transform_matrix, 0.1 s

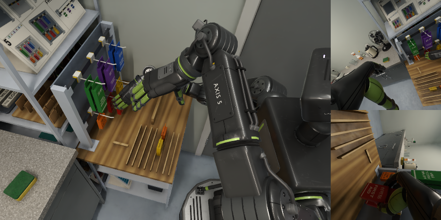R 623 -399 144, 68 -18 -72, 26 97 1, 47, tips 15 15 125, 21 76 126, 4 78 125, -12 71 122, -28 72 109. L 422 -67 583, 0 0 -100, -100 0 0, 96, tips 15 12 123, 21 -106 124, 4 -106 125, -13 -107 122, -28 -104 102. Base. Camera 418 304 1044, -2 -59 -80, -100 -2 4
right matrix: -0.690 0.261 0.675 0.623 0.190 0.965 -0.179 -0.399 -0.698 0.005 -0.716 0.144; gripper: 0.047; thumb: 0.015 0.015 0.125; index: 0.021 0.076 0.126; middle: 0.004 0.078 0.125; ring: -0.012 0.071 0.122; little: -0.028 0.072 0.109
left matrix: 0.000 -1.000 -0.002 0.422 -1.000 0.000 0.002 -0.067 -0.002 0.002 -1.000 0.583; gripper: 0.096; thumb: 0.015 0.012 0.123; index: 0.021 -0.106 0.124; middle: 0.004 -0.106 0.125; ring: -0.013 -0.107 0.122; little: -0.028 -0.104 0.102
base: 0.000 0.000 0.000

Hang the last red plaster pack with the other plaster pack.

right matrix: -0.689 0.261 0.676 0.634 0.189 0.965 -0.180 -0.402 -0.700 0.004 -0.714 0.145; gripper: 0.032; thumb: 0.017 0.025 0.124; index: 0.021 0.068 0.125; middle: 0.004 0.075 0.125; little: -0.027 0.073 0.109
left matrix: 0.000 -1.000 -0.002 0.422 -1.000 0.000 0.002 -0.066 -0.002 0.002 -1.000 0.583
